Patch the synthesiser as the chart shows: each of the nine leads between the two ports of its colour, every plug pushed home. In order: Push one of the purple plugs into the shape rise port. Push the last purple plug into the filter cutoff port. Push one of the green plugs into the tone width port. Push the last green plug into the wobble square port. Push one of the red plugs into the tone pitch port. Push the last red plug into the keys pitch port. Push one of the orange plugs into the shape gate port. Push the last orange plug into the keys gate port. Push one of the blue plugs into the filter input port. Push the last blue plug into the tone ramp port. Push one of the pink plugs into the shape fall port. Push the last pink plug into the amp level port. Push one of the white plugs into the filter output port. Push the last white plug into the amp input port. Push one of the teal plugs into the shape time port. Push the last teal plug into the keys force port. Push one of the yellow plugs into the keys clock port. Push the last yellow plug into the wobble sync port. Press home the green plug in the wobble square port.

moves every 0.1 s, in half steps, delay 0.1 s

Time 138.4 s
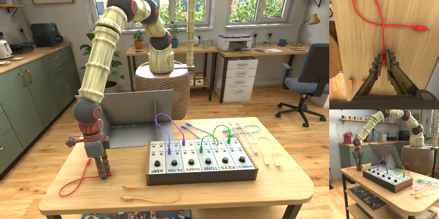C528 R432636378500600500483500599010e458494451

hold
R503480503
R503458503
R504426505
R511404509500504503500
R523392518501508504500
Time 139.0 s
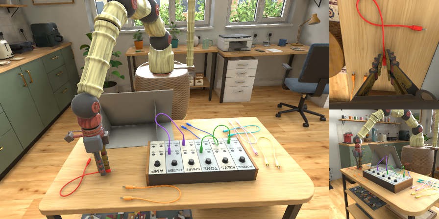C528 R432629379500600499483501599010e459489453

R536386527501510507500
R546384532501512507500
R551384536501516507500
R554386533502516506500
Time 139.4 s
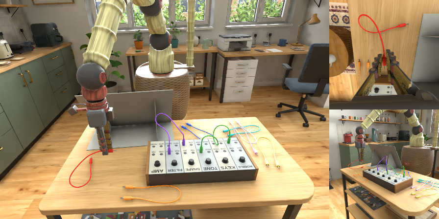C528 R438606384496600498490501600010e466471463

R558386525503516503500
R560388507503516497500
R566396486502516490500
R580422464502512487500
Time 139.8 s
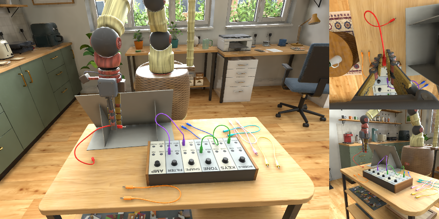C528 R450583388493600499502501600010e475456475

R591446449501510492500
R608476454502506506500
R619492465502504521500
R625508478501502533500
